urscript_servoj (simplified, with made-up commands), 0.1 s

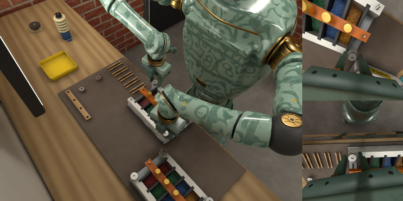R joints 119 30 -116 136 -114 80 -111, 335 -111 886, 0 0 -100, -19 98 0, 34. L joints 112 27 -110 107 121 -87 114, 467 95 886, 0 0 -100, -20 98 0, 34. Torso joints 252. Base. Camera 737 325 1597, -37 -43 -82, -76 65 1
right: servoj([2.0844, 0.5309, -2.0266, 2.3804, -1.9910, 1.3910, -1.9308])
right: rq_move(176)
left: servoj([1.9579, 0.4750, -1.9126, 1.8681, 2.1043, -1.5171, 1.9959])
left: rq_move(175)
set_torso([0.252])
set_base([0.000, 0.000, 0.0000])

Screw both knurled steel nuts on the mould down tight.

right: servoj([2.0847, 0.5302, -2.0252, 2.3800, -1.9887, 1.3919, -1.9326])
right: rq_move(225)
left: servoj([1.9558, 0.4753, -1.9125, 1.8651, 2.1038, -1.5169, 1.9941])
left: rq_move(224)
